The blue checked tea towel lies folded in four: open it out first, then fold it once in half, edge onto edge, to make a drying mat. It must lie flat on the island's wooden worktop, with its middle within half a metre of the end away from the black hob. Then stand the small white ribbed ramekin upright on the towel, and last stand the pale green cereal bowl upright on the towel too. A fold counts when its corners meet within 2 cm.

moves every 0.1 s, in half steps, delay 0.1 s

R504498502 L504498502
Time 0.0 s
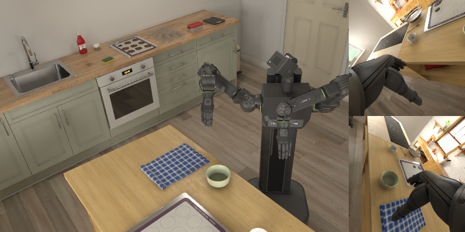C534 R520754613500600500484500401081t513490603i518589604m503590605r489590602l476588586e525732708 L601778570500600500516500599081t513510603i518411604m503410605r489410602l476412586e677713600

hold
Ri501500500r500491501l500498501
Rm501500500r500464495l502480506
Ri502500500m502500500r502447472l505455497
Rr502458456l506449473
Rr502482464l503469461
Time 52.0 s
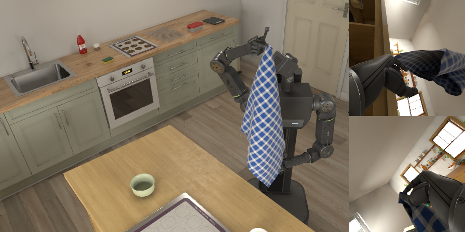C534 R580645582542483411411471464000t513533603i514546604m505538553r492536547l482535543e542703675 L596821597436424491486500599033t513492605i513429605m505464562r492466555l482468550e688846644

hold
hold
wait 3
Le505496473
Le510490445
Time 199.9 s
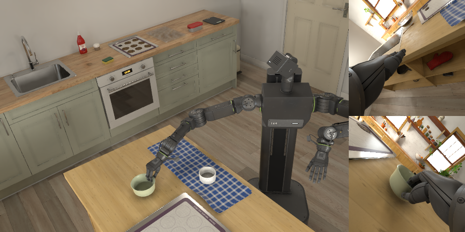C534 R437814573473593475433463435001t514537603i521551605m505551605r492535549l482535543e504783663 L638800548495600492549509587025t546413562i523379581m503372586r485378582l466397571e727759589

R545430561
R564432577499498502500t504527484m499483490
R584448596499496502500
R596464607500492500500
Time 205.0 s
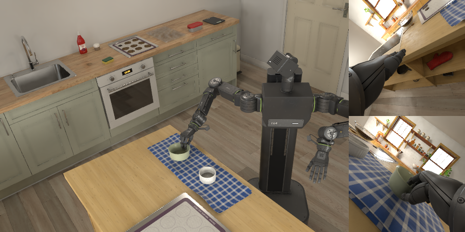C534 R483815634473585455443448436003t512536603i520551605m503551605r492536547l482535543e540774735 L639800548495600492549509587025t546413562i523379581m503372586r485378582l466397571e726759589

R500500500t501498500i500502500m500502500
Rt500495500i500504500m500504500
Rt500485501i500509500m500511500r500500503l501498502
Rt499481501i499514500m501515500r500498506l500498504
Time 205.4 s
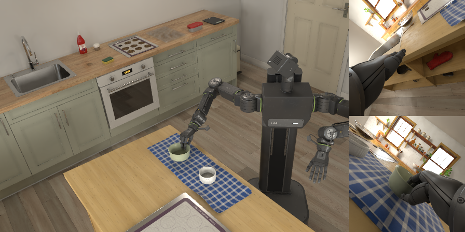C534 R483815634473585456443448436009t513533603i521554605m504555605r492536547l482535543e540774735 L639800548495600492549509587025t546413562i523379581m503372586r485378582l466397571e726759589

Rt500483501m501512500r500499503l500499503
Ri499505500m501505500r500498505l500500502
Rm501499500r500498505l500500501
Rt500498500i500499500r500499505l500500501
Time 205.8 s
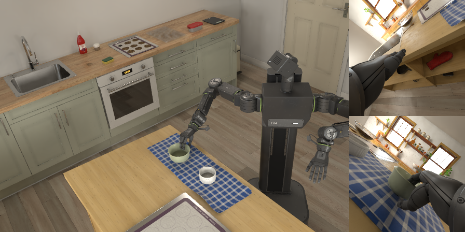C534 R483815634473585455443448436042t513514605i520567605m505569605r492534552l482533546e540775735 L638800548495600492549509587025t546413562i523379581m503372586r485378582l466397571e726759589

Rr499500504l500500501
R502496501502500501500r499501502l500500501
R503486504503500499500l501500501
R504474504505500498500l501500501
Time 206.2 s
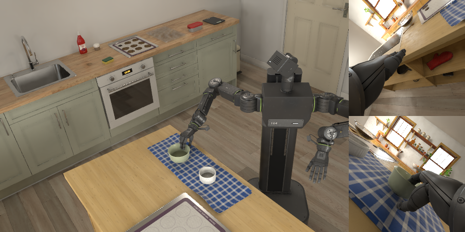C534 R483815634473585456443448436042t513512605i520567605m506567605r491533557l482533548e540775735 L639800548495600492549509587025t546413562i523379581m503372586r485378582l466397571e726759589

R505458507509500496500r500500499l500500501
R507444508513502493500l500500502
R508430511518502491500r501500498
R507420513522502488500e505338467
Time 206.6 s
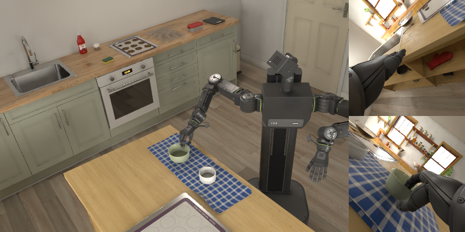C534 R483810635474588459442452434042t513512605i520567605m506567605r491534557l482533549e539765734 L638800548495600492549509587025t546413562i523379581m503372586r485378582l466397571e726759589

R502416514524500488500e514366471
R498418513524500488500e513428484
R498422513525498486500e508470493
R499418515529496483500e499494497
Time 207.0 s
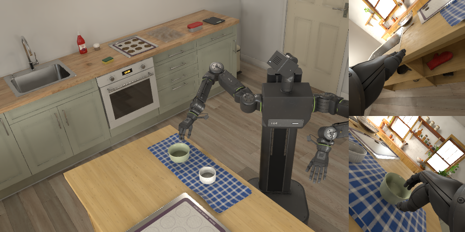C534 R484798638480594471438465430042t513512605i520567605m506567605r492534556l482533550e540744730 L639800548495600492549509587025t546413562i523379581m503372586r485378582l466397571e726759589

R499414520531496478500e486504493
R503420517529494479500e476516490
R504434513522496482500e472520488
R504456511514496489500e479518492
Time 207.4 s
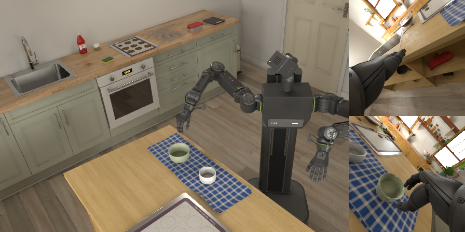C534 R483786640489599487437483425042t513512605i520567605m506567605r492534556l482533550e539744729 L639800548495600492549509587025t546413562i523379581m503372586r485378582l466397571e726759589

Re487512495
hold
hold
hold
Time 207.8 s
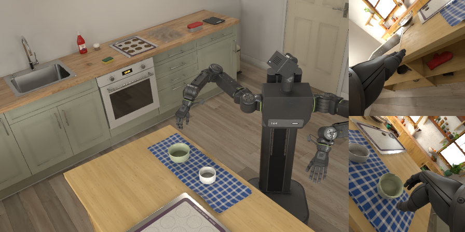C534 R483780642494600493437491423042t513512605i520567605m506567605r492534556l482533550e536746728 L638800548495600492549509587025t546413562i523379581m503372586r485378582l466397571e726759589

hold
hold
hold
R503500504
